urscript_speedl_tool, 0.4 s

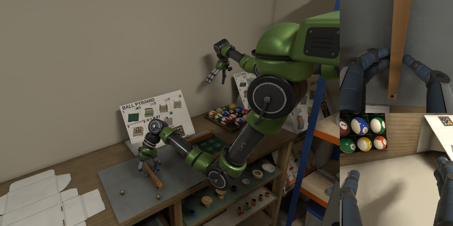R 276 452 1401, -35 94 -1, -77 -30 -56, 126, tips 0 -75 146, 12 74 147, -12 74 147. L -148 698 824, 0 100 0, -87 0 -50, 21, tips 0 19 146, 12 -19 147, -12 -19 147. Base. Camera 741, -3 43 90, 100 8 0

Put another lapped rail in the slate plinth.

speedl(in_tool([0.000, 0.000, 0.000, 0.00, 0.00, 0.00]), a=5) # right
rq_move(0) # right
set_thumb([0.000, 0.000, 0.000]) # right
set_index([0.000, 0.000, 0.000]) # right
set_middle([0.000, 0.000, 0.000]) # right
speedl(in_tool([-0.001, 0.000, 0.001, 0.00, 0.00, 0.00]), a=5) # left
rq_move(253) # left
set_thumb([0.000, -0.034, -0.015]) # left
set_index([0.000, 0.026, -0.011]) # left
set_middle([0.000, 0.024, -0.010]) # left
set_base([0.000, 0.000, 0.000])
